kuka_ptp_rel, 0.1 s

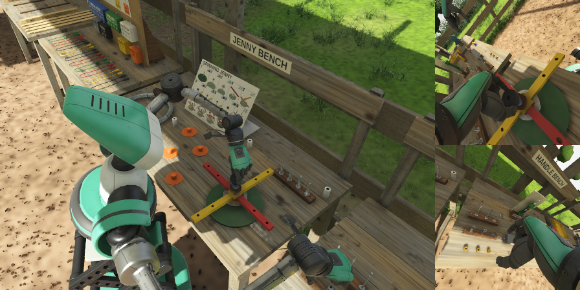R joints 112 76 -72 87 87 -81 6, 555 -442 284, 1 0 -100, 100 9 0, 42, tips 15 7 125, 15 86 125, 6 43 74, -10 41 65, -21 39 59. L joints 120 47 -102 109 120 -55 -32, 457 40 163, 1 1 -100, -6 100 1, 24, tips 16 -20 124, 14 -73 125, 7 -45 63, -10 -42 56, -22 -41 51. Torso joints 186. Base. Camera 199 -746 1081, 17 72 -67, 97 -22 0

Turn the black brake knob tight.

R: PTP_REL {A1 0.00, A2 0.00, A3 0.01, A4 -0.05, A5 0.02, A6 0.00, A7 -0.05}
R: GRIP(41.7)
L: PTP_REL {A1 -2.25, A2 -3.56, A3 2.17, A4 -5.30, A5 2.96, A6 -7.37, A7 -11.07}
L: GRIP(9.0)
